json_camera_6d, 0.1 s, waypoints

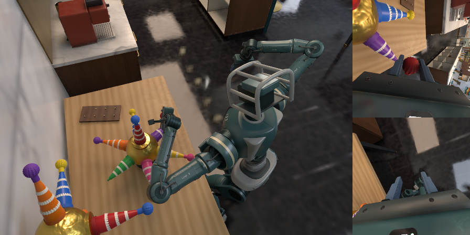R 372 -297 1517, -17 42 89, 97 -9 23, 50. L -72 -11 1290, -27 -16 95, 14 -98 -13, 39. Base. Camera 1334, -1 -59 -81
{"right": {"position": [0.372, -0.297, 1.517], "rotation": [-0.171, -0.905, 0.390, 0.971, -0.086, 0.225], "gripper": 0.050}, "left": {"position": [-0.072, -0.011, 1.290], "rotation": [-0.953, -0.100, -0.286, 0.141, -0.982, -0.128], "gripper": 0.039}, "base": [0.000, 0.000, 0.000]}

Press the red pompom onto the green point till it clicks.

{"right": {"position": [0.372, -0.298, 1.518], "rotation": [-0.169, -0.908, 0.384, 0.971, -0.087, 0.222], "gripper": 0.050}, "left": {"position": [-0.081, 0.056, 1.246], "rotation": [-0.993, 0.044, -0.106, -0.015, -0.967, -0.255], "gripper": 0.035}, "base": [0.000, -0.001, 0.001]}
